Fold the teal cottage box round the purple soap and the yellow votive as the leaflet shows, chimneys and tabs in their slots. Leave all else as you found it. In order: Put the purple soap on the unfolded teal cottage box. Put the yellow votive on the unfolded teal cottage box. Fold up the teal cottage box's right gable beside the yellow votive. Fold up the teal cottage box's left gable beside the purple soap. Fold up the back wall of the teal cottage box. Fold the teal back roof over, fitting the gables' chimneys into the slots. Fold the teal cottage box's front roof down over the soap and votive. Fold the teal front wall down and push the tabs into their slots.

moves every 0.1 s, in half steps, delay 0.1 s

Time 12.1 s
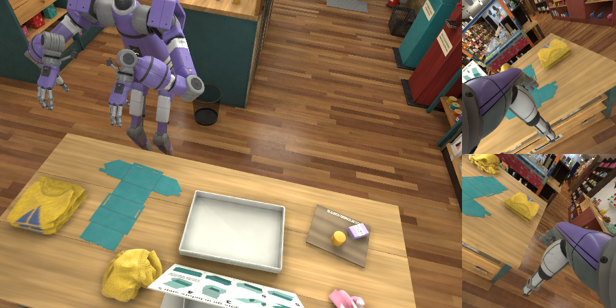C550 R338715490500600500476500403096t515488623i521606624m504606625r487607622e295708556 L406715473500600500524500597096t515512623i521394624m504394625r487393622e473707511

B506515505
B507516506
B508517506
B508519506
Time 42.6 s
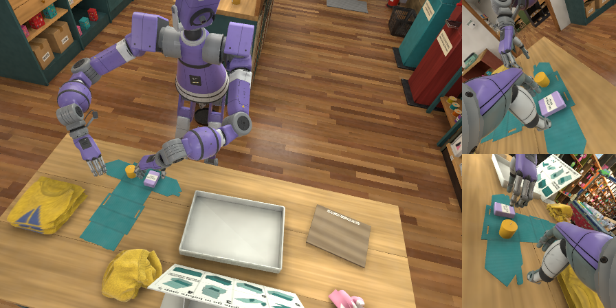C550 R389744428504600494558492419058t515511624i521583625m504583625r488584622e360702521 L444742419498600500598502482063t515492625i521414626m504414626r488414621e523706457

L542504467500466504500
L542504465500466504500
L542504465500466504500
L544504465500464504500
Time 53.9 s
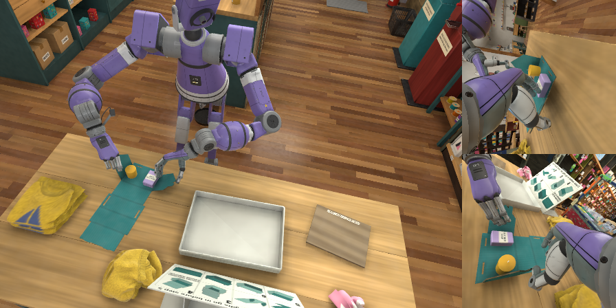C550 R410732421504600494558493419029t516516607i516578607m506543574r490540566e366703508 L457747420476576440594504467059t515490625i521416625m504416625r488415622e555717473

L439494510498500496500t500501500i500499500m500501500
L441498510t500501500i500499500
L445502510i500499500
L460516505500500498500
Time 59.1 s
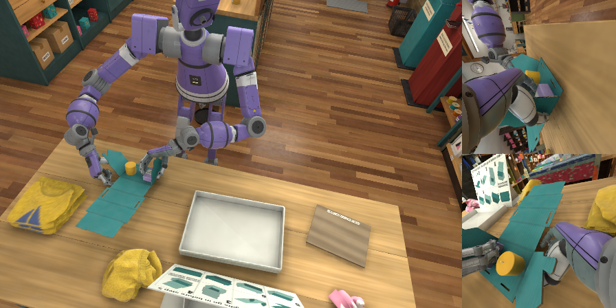C550 R406754424575566507498513401042t515508618i515586618m506543574r490540566e368714519 L440750424473553420595499468041t516480624i520424625m504424625r488430622e544729480

hold
Rt501501500
Lt500472492i500519495
L498500500
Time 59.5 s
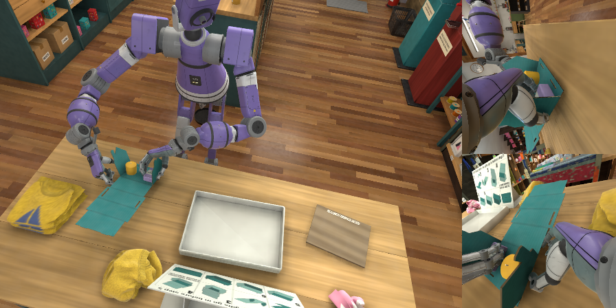C550 R408752424575566507498513401041t514508618i515586618m506543574r490540566e368713519 L440750424473553420595499468041t515481624i520425625m504424625r488430622e544729480

L496504496512502497500
Rt501500499 L495508492522502493500
L495512490527500490500
R502498500498498498500i502499500 L495516490529500490500
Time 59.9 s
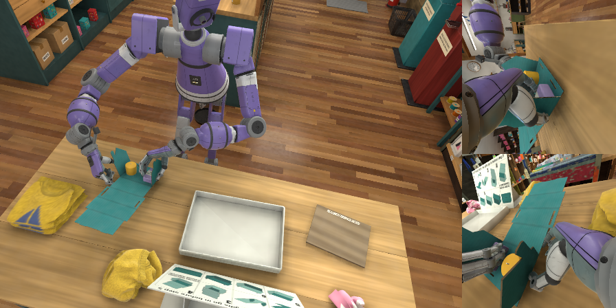C550 R408752424575566507498513401041t514509617i514586618m506543574r490540566e368713519 L440751423474560424595500468041t515481624i520425625m504425625r488430622e543726477

R502484498489492493500t502499500 L495516492527500490500
R502470498477488488500 L497514492525500490500
R502466500471486488500 L500516496t500470491i501521495
R502472502469488492500i502497499 L500514498508500493500
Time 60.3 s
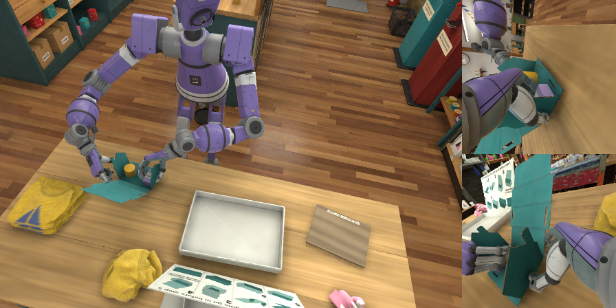C550 R408750424578563506503506400042t515508617i515587618m506543574r490540566e369715519 L439754422477574437595501468041t515481624i520425625m503425625r488430622e540722471

R502478506468490494500
R503482508464492496500t501500501
R503484510464494496500
R503484510466496498500i500499500
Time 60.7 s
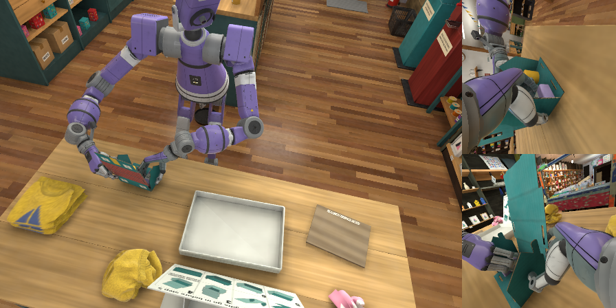C550 R409744424580560497510481402041t516508617i516585618m506543574r490540566e371719522 L439755421478576439595501467041t514480624i521425625m504424625r488430622e539721470

R505486508466498500500t500501500
R505486508466502500500i499499501
R505486510466506500500
R503488510468506502500t499500500
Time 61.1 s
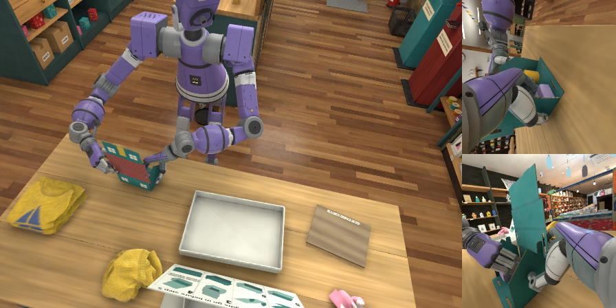C550 R409741425581557485512460409041t516508618i516585618m506543574r490540566e375724527 L439755421478576439595501467041t514480624i521425625m504424625r488430622e539721470

R502494506478504502500
Lt503470492m501512497
hold
hold
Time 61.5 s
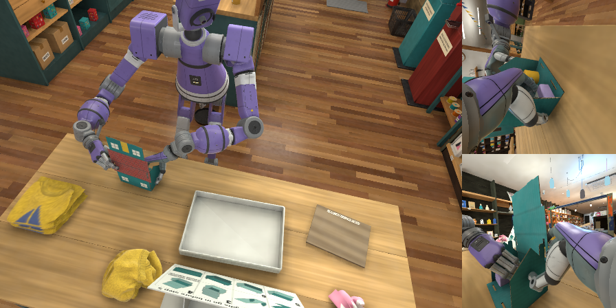C550 R410739426579554471509443418041t515508618i515585619m506543574r490540566e379728531 L439755421478576439595501467041t514480624i521425625m504424625r488430622e539722470

R498500500498500498500 L500504500500500498500
R498498500490502497500i500500499 L502504500502500500500
R498498502488502499500t500500499 L502504500502500500500
R501500508e503502510 L502504498502500500500t504471492i499520495
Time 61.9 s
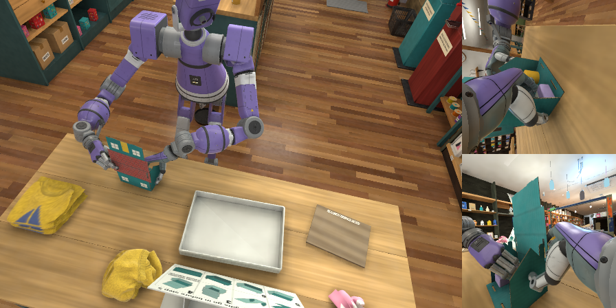C550 R410739426580552469508441420041t515508618i515585618m506543574r490540566e380729531 L439755421478576439594502467041t514481624i521425625m504424625r488430622e539722470

R503498510e497498512
R503500512e497500514
R505500510500502498500i500500501e499502514 L500504500500498500500
R505500508e501502512
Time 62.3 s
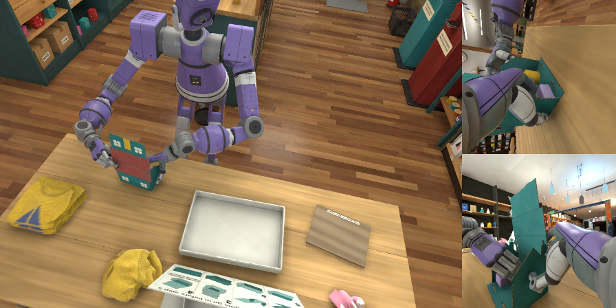C550 R410739428579551468508439421041t515508617i515585618m506543574r490540566e380730533 L439755421477576440594502467041t514481624i521425625m504424625r488430622e539721470

R502500506500502498500 L502504500502500500500
R504502504500504496500t501500501i501498500 L502502498502500500500
R504500502500504496500
R504500502500504496500 L502502498500498500500
